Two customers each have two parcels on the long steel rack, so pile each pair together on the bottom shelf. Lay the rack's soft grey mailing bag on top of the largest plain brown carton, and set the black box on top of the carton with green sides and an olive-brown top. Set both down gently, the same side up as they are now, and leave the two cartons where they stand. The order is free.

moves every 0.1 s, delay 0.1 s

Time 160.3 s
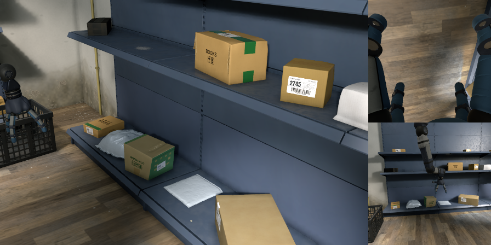C522 R335661629513599508596489475150t500414647i586500647m500586647r414500647e266592625

hold
R500500501
R501499507501502499500
R503498518502504497500
R504497529503506495500
R504494539505508494500
R502491546506510492500
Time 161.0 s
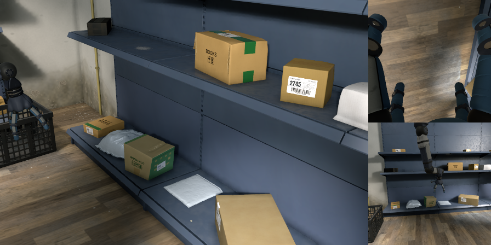C522 R337660636518598510594486470150t500414647i586500647m500586647r414500647e264593628

R499488552508511491500
R493484555511512490500
R490480554513513490500
R485477551515513490500
R481473547516513491500
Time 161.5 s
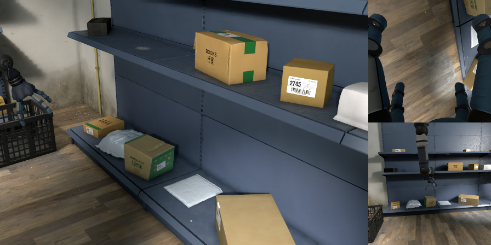C522 R335652664536591520582479447150t500414647i586500647m500586647r414500647e250595633

R478471540517512492500
R478471532517511494500
R479472524516509495500
R481475518515508496500
R483479512512506498500
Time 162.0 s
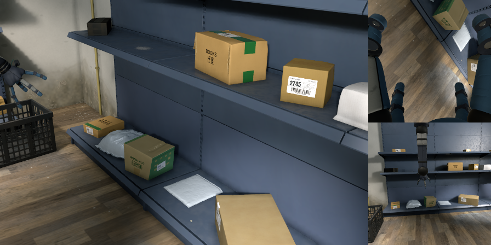C522 R324636685553577536565490425150t500414647i586500647m500586647r414500647e235595626

R488484508509504499500
R493490505506503499500
R496496502
hold
hold
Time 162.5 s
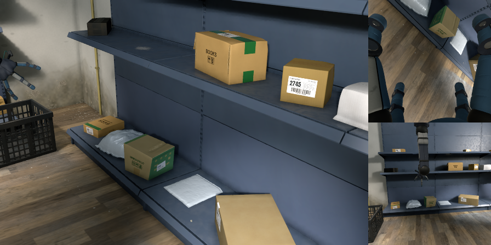C522 R318629689558570542559500419150t500414647i586500647m500586647r414500647e231594620

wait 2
R500501500
R501505500e500505500
R500510500e500511500
R500515500e500516500
R500519500e499519500
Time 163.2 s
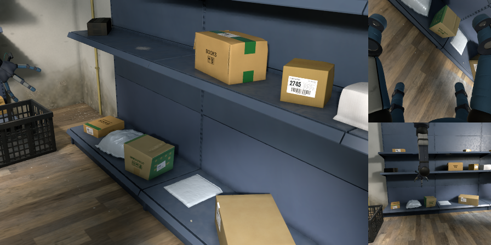C522 R318632689558570542559500419150t500414647i586500647m500586647r414500647e231596620

R500523500e499520500
R500525500e499520499
R500523500e499520500
R500520500e499520500
R500519500e499520500
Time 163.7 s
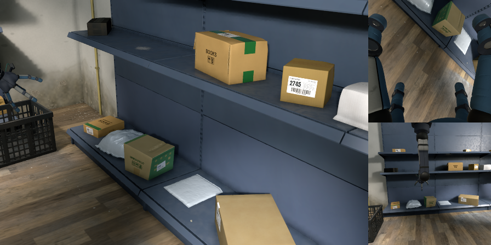C522 R319645689558570542559500419150t500414647i586500647m500586647r414500647e231607620

R500520500e499520500
R500519500e500520500
R500520500e500520500
R500519500e500520500
R500520500e499520500
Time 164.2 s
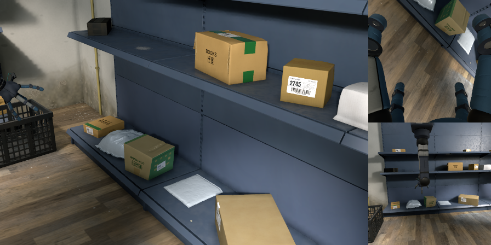C522 R319656689558570542559500419150t500414647i586500647m500586647r414500647e231618620

R500519500e500520500
R500520500e500520500
R500519500e500520500
R500519500e500520500
R500520500e500520500
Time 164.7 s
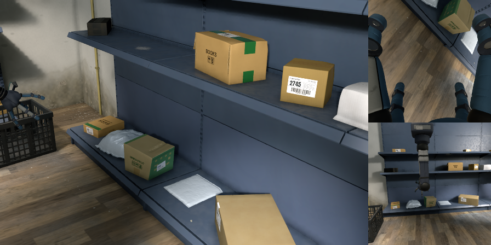C522 R319666689558570542559500419150t500414647i586500647m500586647r414500647e231629620

R500521500e500520500
R500520500e500520500
R500520500e500520500
R500520500e500520500
R500519500e500520500
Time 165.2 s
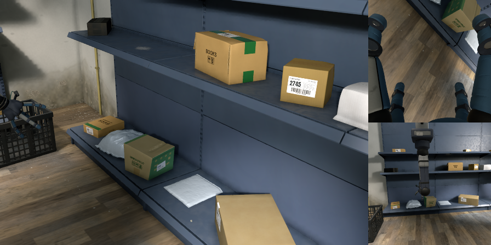C522 R319678689558570542559500419150t500414647i586500647m500586647r414500647e231640620

R500517500e500520500
R500514500e500520500
R500510500e500516500
R500505500
hold
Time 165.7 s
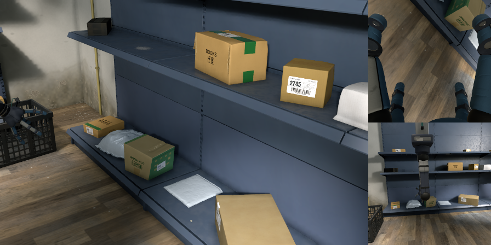C522 R318685689558570542559500419150t500414647i586500647m500586647r414500647e231650620

hold
hold
R500501500
B502501500
B508503500
B515507500
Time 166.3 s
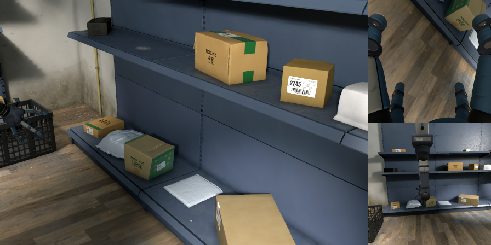C522 R319685689558570542559500419150t500414647i586500647m500586647r414500647e231651621

B522510500
B529513499
B536515499
B542518500
B547520500
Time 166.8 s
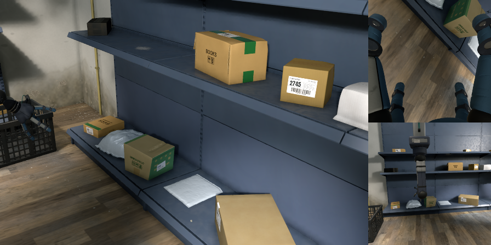C522 R327686704558570542559500419150t500414647i586500647m500586647r414500647e239651633

B551522499
B555524499
B559526499
B561527499
B563527499
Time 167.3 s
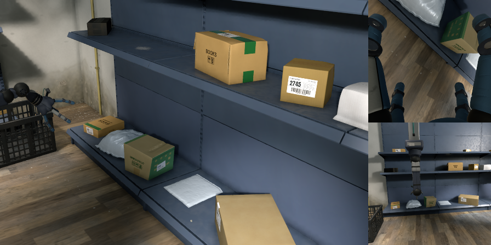C522 R344685732558570542559500419150t500414647i586500647m500586647r414500647e255651660

B564527499
B564528499
B564528499
B563527500
B560526500
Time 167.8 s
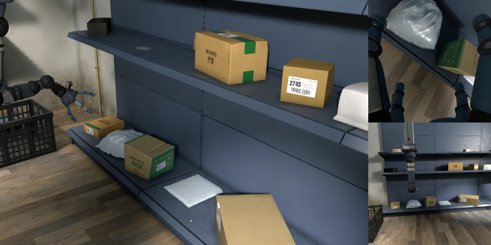C522 R364685765558570542558500419150t500414647i586500647m500586647r414500647e274651694

B557525499
B553523499
B549521499
B544519499
B539517500
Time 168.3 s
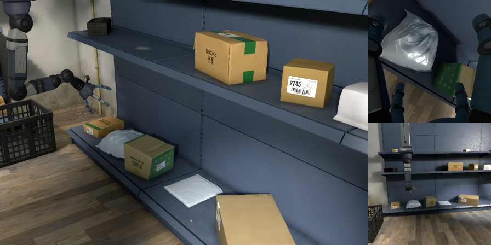C522 R381685793558570542558500419150t500414647i586500647m500586647r414500647e292651722

B532514500
B526511500
B519508499
B508505500
hold
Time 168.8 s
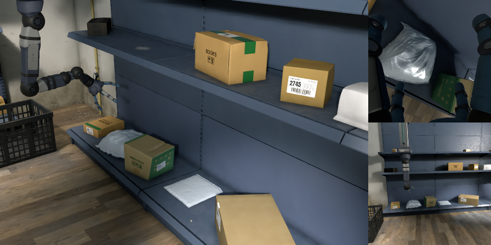C522 R390685807559570541558500418150t500414647i586500647m500586647r414500647e301651738

hold
hold
hold
hold
hold
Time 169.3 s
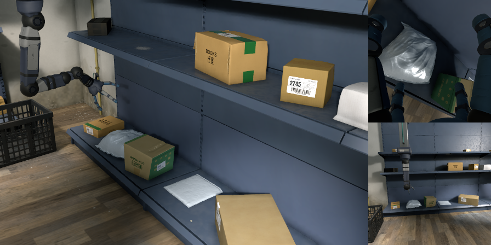C522 R389685806559570542558500419150t500414647i586500647m500586647r414500647e301651738

hold
hold
hold
Rt500496498i504500498m500504498r496500498
Rt500487492i513500493m500513493r486500493
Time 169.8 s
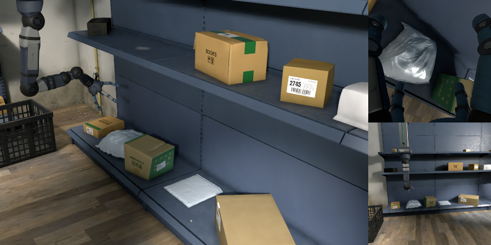C522 R389685806558570541558500419150t500414647i586500647m500586647r414500647e301651738

Rt500479486i522500487m500522487r478500487
Rt500478483i524500484m500524484r476500484
hold
Ri509500493m500509493
hold
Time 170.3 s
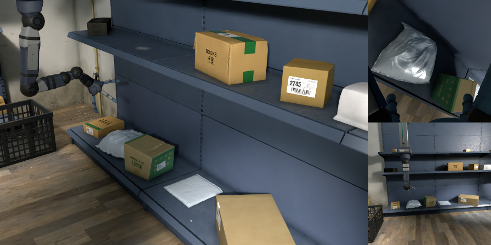C522 R389685806558570541558500419150t500388628i612500630m500612630r388500630e301651738

hold
R501507497495494500500
R501514494491489500500
R501516493489487500500
R501516493489486500500
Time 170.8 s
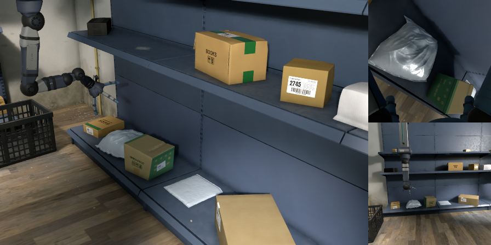C522 R389689804554573541566493426150t500387627i614500629m500614629r386500629e300651740

R501517493489486501500
R501516493489487501500
R502516493490487500500
R501517493490487500500
R501516493489487501500
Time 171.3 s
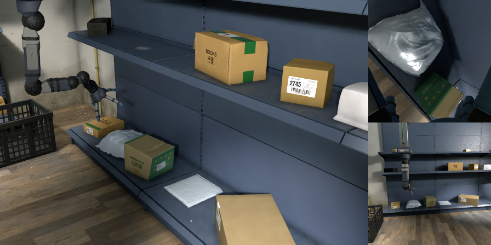C522 R390699800544581538583479448150t500387627i614500629m500614629r386500629e304652746

R501516493489487501500
R502516494489487500500
R501516494489487500500
R501516494489487500500
R501517495489487500500
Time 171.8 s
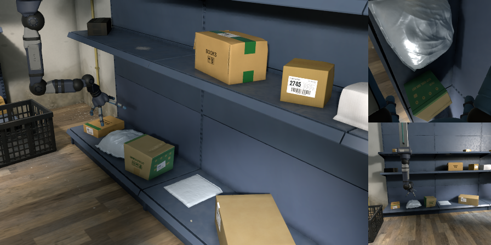C522 R390708797535589530593471476150t500387627i614500629m500614629r386500629e309652748

R502517496489487501500
R502516497489486501500
R503516498491486502500
R502516498492486503500
R503517499493485503500
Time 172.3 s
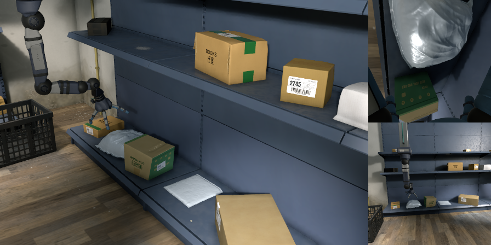C522 R391718795526594521596472507150t500387627i614500629m500614629r386500629e315652750

R503517501493485504500
R503516502492485504500
R503516502492485504500
R503517502493485504500
R503518502493485504500
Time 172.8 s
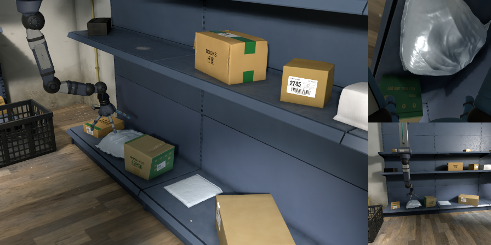C522 R392727795514598513590482538150t500387627i614500629m500614629r386500629e325651755

R504518503493485504500
R503516503493486503500
R502509501496492502500
hold
hold
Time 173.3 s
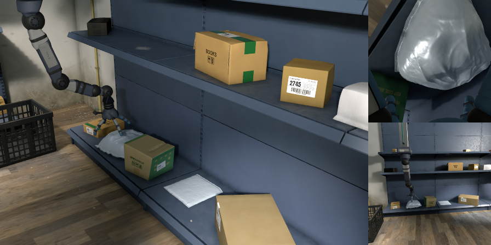C522 R394735796507600506580491559150t500387627i614500629m500614629r386500629e335649761

hold
R500514501
R500528501499500499500
R500529501
R500523501
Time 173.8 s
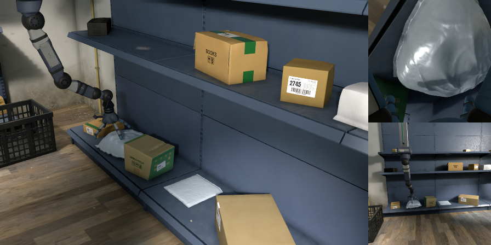C522 R393743796507600505580491559150t500387627i614500629m500614629r386500629e337648763

R500519500
R499516499
R494512496
R488508492
R481506486
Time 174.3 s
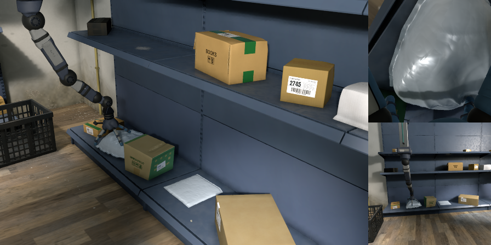C522 R393751795509599505580490559150t500387627i614500629m500616627r386500629e344645767

R477503483
R475502482m500496504
R474502483m500495504
R476502483m500494505
R478499484m500492506
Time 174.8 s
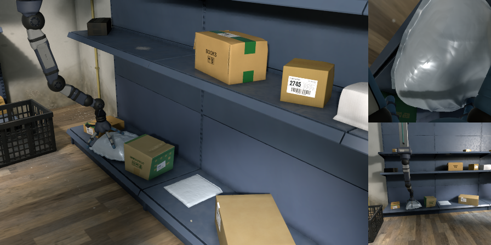C522 R382752788509599506580489559150t500387627i614500629m500618626r386500629e330650758

R484490488m500493505
R490481493m500493505
R497475499
R505474504m500501499
R517483511501500500500m500504498
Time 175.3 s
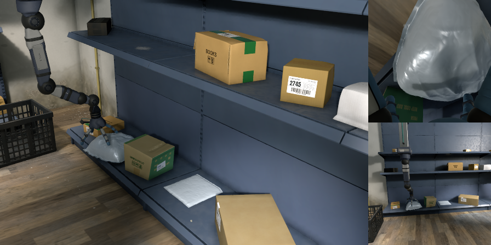C522 R377743784508600505580491559150t500387627i614500629m500610632r386500629e319652752

R527493517502500498500m500504497
R532498520502500497500
R529498520501500498500m500501499
R518499512501500499500
hold
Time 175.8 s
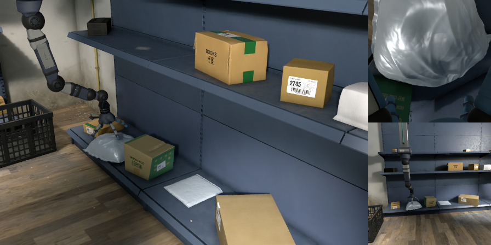C522 R391740793511599507580486558150t500387627i614500629m500614629r386500629e329650758

hold
R498500499
R500501501
R500511502499500501500
R499521502499500502500
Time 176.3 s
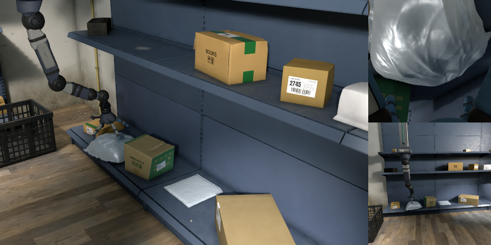C522 R391741793511599508580486558150t500387627i614500629m500614628r386500629e331650759

R499523502499500502500
R500521502
R499518501
R499515500
R498515500
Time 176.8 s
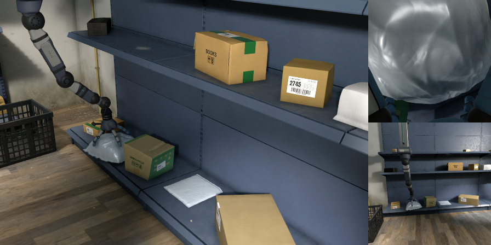C522 R391752794509599506580489559150t500387627i614500629m500614628r384501627e340647765

R498514500
R497509500r503498503
Rr504498504
Rr506498505
Rm500498501r508498506
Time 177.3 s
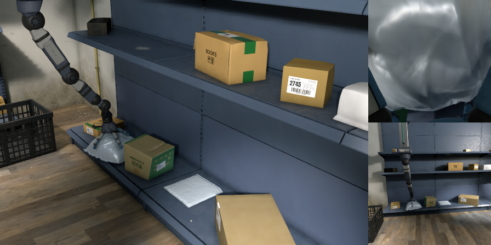C522 R392756794511599505580489559150t500387627i614500629m500616628r380501624e346643769

Rr509498507
Rt500503505i491500507m500495504r507499506
Rt500517514i483500512m500486511r516499512
Rt500524518i482500512m500483512r517499513
Rt500520514i482500511m501483512r517499513
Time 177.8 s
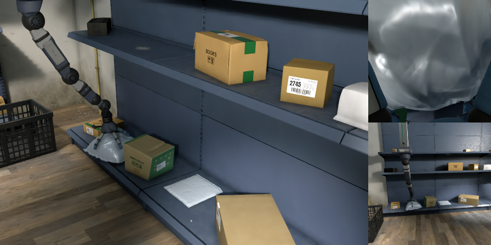C522 R392755794511599505580489559150t500391633i608500633m499612631r384501628e346643769

R496504499i482499510m501482511r517499512
Ri482499510m501482511r517498512
Rt500510506i481498510m501482511r517498512
Rm501482511r518498512
Ri481498510m501482511
hold
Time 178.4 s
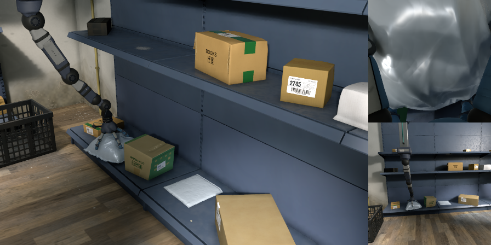C522 R392755794510599505580489559150t500398638i603501637m499608633r388502630e346643769

Ri481499509m501482510r518497511
Ri481499509m501482510r518497511
Rr518497511
Ri481498509m501482510
R494504498501502502500
R493501497502504503500m501482510r518498511
R492501497502509504500
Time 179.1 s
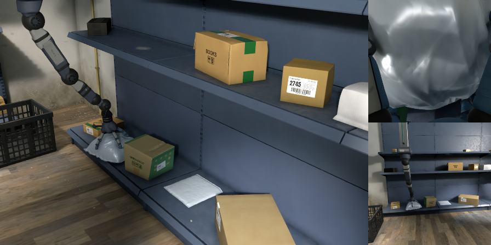C522 R392755795510599506581489558150t500398638i601501638m499606635r390502631e346644768

R493503498502514504500i482499508m501482510r518497511
R495504499503517503500i482499508r518496511
R495504499503519503500m501482510
R494505498503519503500m501482510
R495505499503519503500
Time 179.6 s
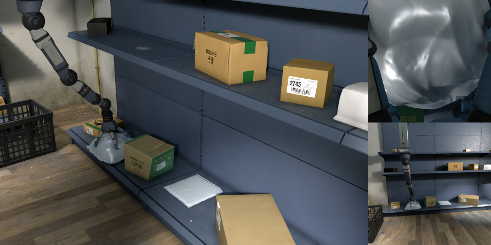C522 R392754795509599506593490534150t500398638i597501641m500606635r391504632e344645767

R495505499504519503500m500482510
R494505499504519503500m500481510
R494505498504519503500
R494505499504520503500
R494505499504520503500
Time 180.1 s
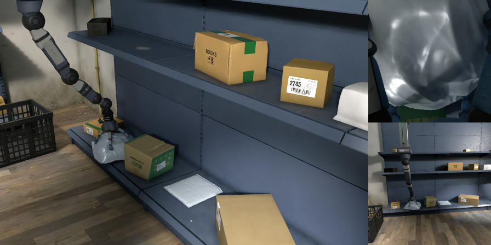C522 R393754796509599505600491502150t500398638i596501641m500605636r391504632e346644768

R494505499505519502500
R494505499505519502500
R493506498505519503500
R494506499505519502500
R495506499505519502500
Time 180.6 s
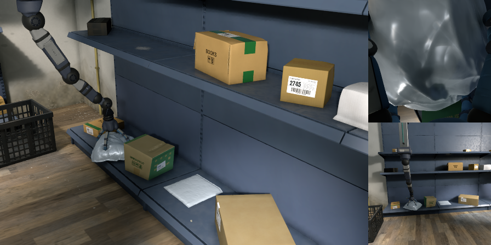C522 R393753796509599505595493469150t500399638i596501641m501605636r391504632e347643769

R494506499505520502500
R495506500505520502500
R493506499505519502500i485499506
R493506499505519501500
R493506499505519501500
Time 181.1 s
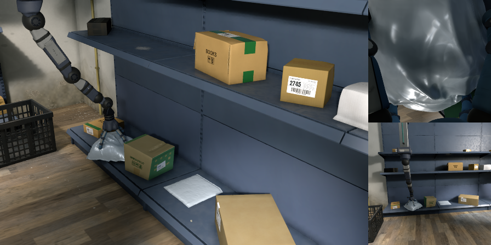C522 R394753797509600504579496439150t500399639i595501642m501605636r391504632e348642770

R493506499506519501500
R494506499506520501500
R493507499505520501500i485499506
R494507499505519501500
R494506499506519500500
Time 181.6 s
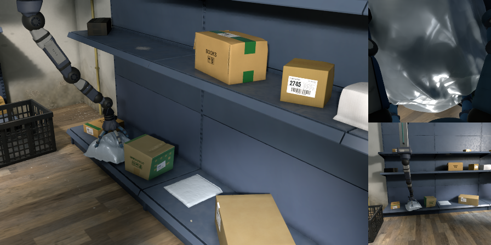C522 R393753797509600504555498417150t500399639i595501642m502605636r391504632e348642770

R493506499506519500500i485499506
R493507499506519500500
R494507501505516500500
hold
hold
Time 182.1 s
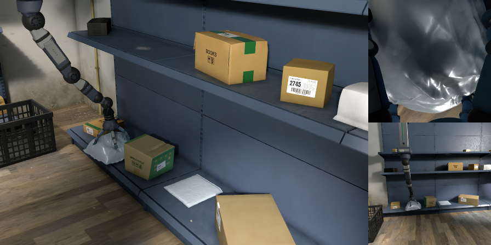C522 R393753797508600504529501404150t500400639i595501642m502605635r391504632e348642770

R495507500
hold
hold
Rt500499499i505499497m498499501r498496499
Rt500484484i524499483m498511491r494495496
Rt500483481i525499480m497510491r495494496
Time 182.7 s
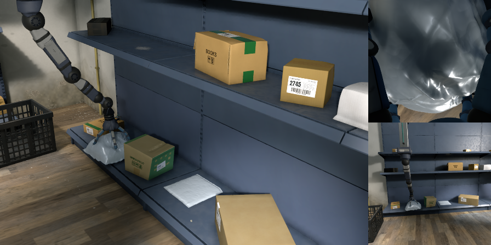C522 R393753797508600504529501404150t500399639i597501640m502608634r389504630e348642771

Rt500487484i518499484m497505496
R497505501504502498500t500497497i503500498r500494500
Rt500497499i496500503
Rt500498499m498498501
Rm499496503r502495501
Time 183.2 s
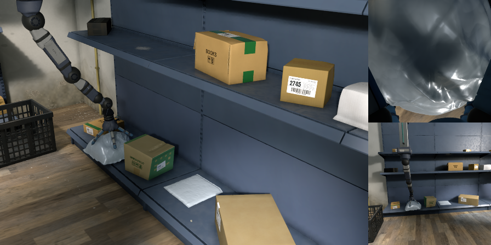C522 R392754797507600505529502404150t500388628i618500626m499621623r383501626e348642770

Rm499496503r503496502
Rt500499500m500497502
R498502502i501500499
R498492502504502497500m500498501r502497502
R498482502505502496500m500498501
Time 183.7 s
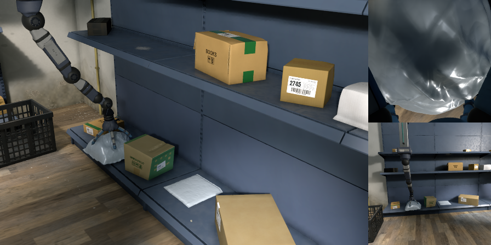C522 R392753796507600504529502404150t500387627i613500629m499615628r385499628e348642770

R497477502r502498502
R499470501504501496500m501501499r503500502
R501466499504500495500m501503498r500503500
R495471495503494494500
R490478493502489493500
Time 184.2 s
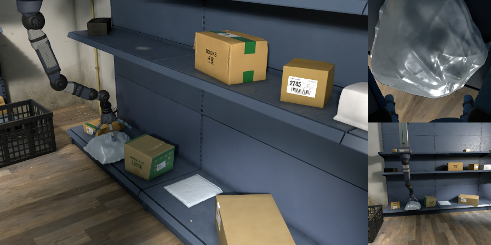C522 R392739797513599510528506404150t500387627i613500629m500612630r387498630e331650759

R488481492502487492500
R488482491502486491500r500501500
R488483491502486491500
R488483491501486491500
R488483491501487491500
